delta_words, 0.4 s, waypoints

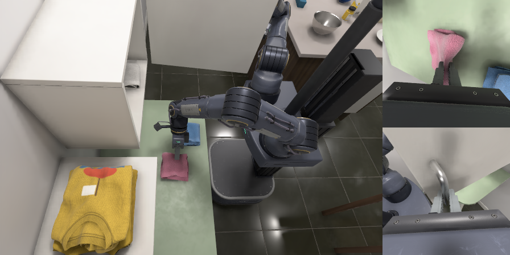R 272 564 735, -40 57 -72, -87 0 49, 12. L 14 866 377, 0 86 -52, -1 52 86, 9. Base. Camera 1735, 8 85 52, 100 -9 0

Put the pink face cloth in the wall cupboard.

R right 0 tipaway 0 close 12 L right 5 up 117 away 9 tipnear 7 cw 24 tipleft 2 close 4 B500500500
